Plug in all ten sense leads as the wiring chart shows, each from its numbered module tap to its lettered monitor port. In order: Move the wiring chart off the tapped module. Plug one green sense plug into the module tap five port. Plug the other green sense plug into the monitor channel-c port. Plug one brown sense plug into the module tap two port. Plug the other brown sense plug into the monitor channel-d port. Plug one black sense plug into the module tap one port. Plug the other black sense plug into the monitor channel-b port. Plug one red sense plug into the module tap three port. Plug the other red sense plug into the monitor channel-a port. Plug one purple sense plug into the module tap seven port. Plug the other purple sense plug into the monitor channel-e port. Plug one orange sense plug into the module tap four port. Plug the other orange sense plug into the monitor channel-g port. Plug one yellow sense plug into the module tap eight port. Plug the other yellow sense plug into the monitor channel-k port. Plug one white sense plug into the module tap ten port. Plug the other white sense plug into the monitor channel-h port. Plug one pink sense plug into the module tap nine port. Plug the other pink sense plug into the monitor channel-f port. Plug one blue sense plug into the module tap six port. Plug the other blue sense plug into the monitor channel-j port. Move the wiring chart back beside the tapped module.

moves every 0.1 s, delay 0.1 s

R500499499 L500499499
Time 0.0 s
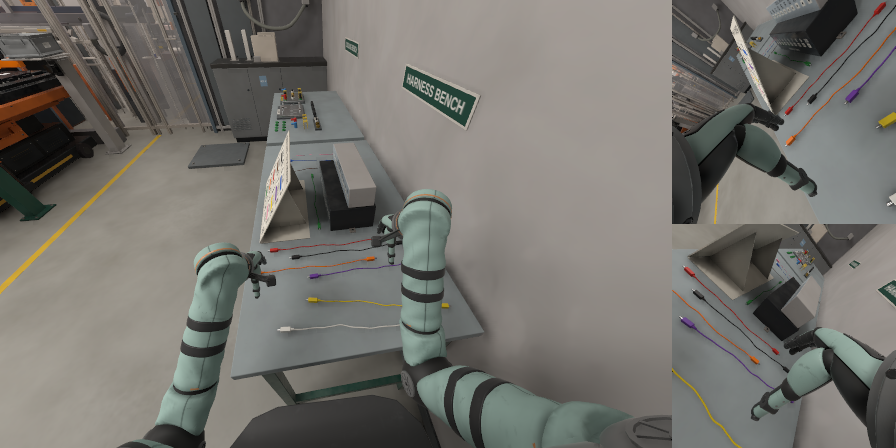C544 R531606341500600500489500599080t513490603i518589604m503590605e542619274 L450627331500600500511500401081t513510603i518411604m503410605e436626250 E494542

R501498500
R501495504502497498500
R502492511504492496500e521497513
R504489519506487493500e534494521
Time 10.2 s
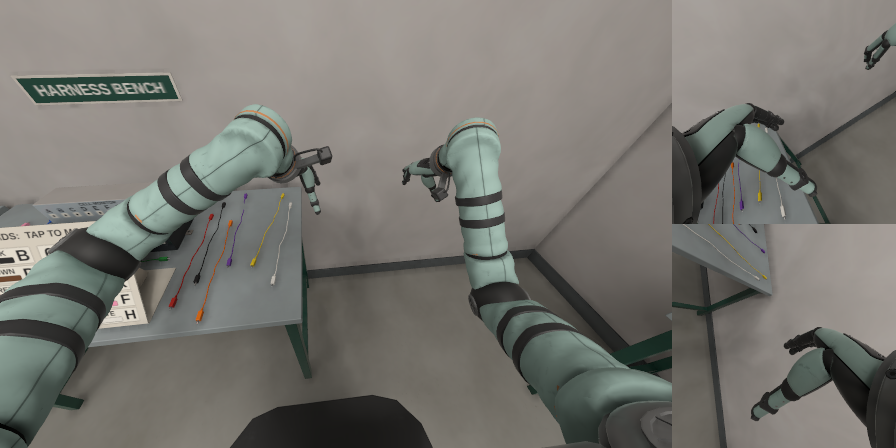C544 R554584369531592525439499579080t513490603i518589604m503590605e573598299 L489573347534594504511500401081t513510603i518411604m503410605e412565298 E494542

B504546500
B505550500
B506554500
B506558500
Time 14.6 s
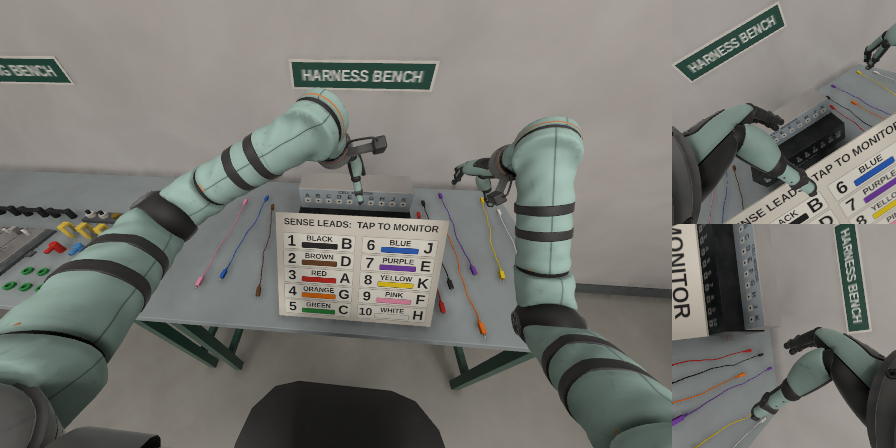C547 R595583347537592514465499594080t513490603i518589604m503590605e594597273 L526572346533594493480500402081t513510603i518411604m503410605e440564321 E512545

E551510
hold
hold
hold
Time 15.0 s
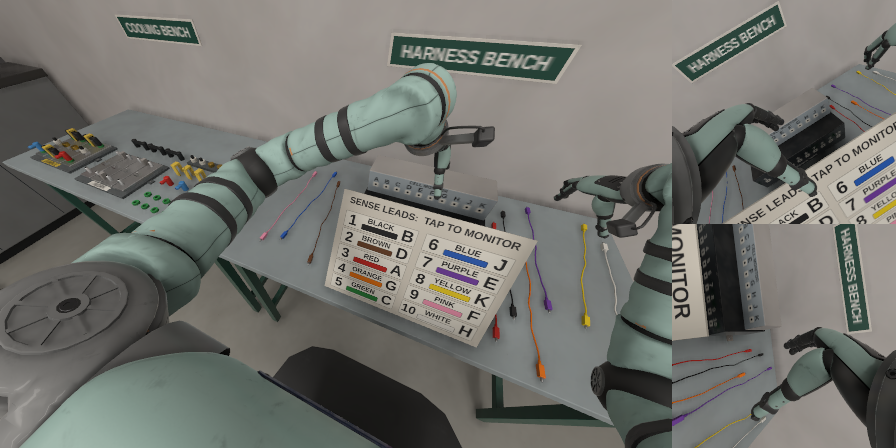C550 R620582323540592505488499599080t513490603i518589604m503590605e602596251 L552571337531594486458500409081t513510603i518411604m503410605e463563333 E525548

hold
hold
hold
L499509492t500497501i500503501m500503500
L499519486t500492501i500509501m500509500
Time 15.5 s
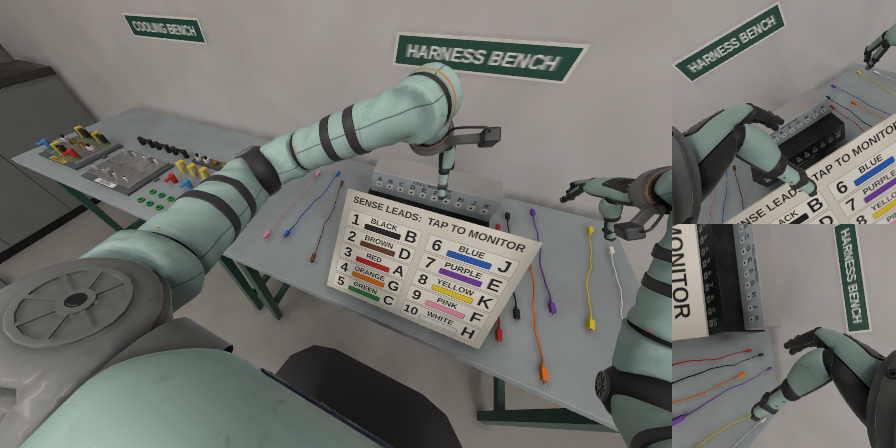C550 R620582322540592505488499599080t513490603i518589604m503590605e602596251 L553574335531594486458500409081t513509604i518412605m503412605e463564333 E525548

L499520490500499499500t500488501i500511501m500512500
L499517495t500488500i500512500m500512500
L499511498500500500500t500489500i500511500m500512500
L499505499t500489500i500511500m500512500
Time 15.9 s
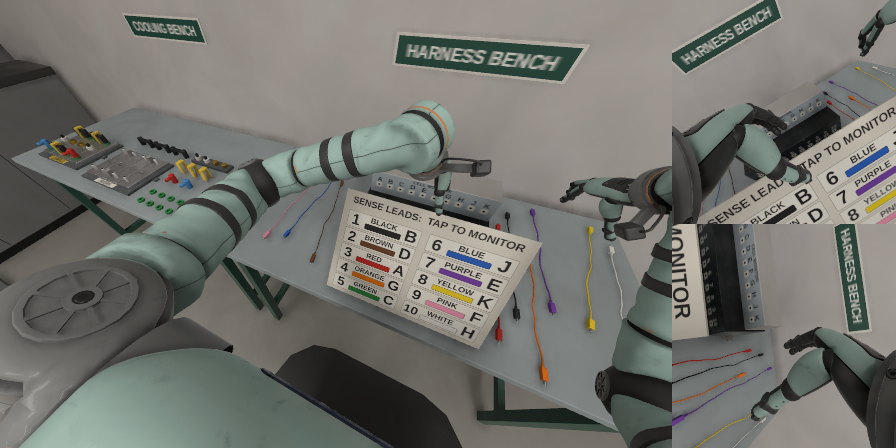C550 R620582322540592505488499599080t513490603i518589604m503590605e602596251 L553581333531594486459500409055t513495605i518428606m504427605e462569332 E525548

Lt500494500i500503500m500502500
Lt501482498i500510499m500505499
Lt500497500i500503500m500503500
Lt500491499i500508499m500506499
